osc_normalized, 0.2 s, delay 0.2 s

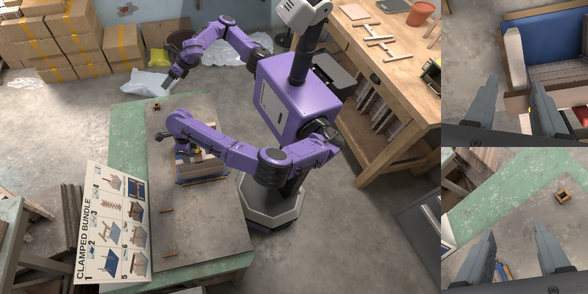R 483 -339 285, 65 -14 -75, -50 -82 -27, 48. L 508 25 216, 0 0 -100, -51 -86 0, 40. Base. Camera 567 557 1042, -19 -52 -83, -93 38 -2

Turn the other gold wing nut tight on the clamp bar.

[0.000, 0.000, 0.000, 0.000, 0.000, 0.000, -0.01, -0.145, 0.085, -0.002, 0.000, 0.000, 0.000, 0.15, 0.000, 0.000, 0.000]
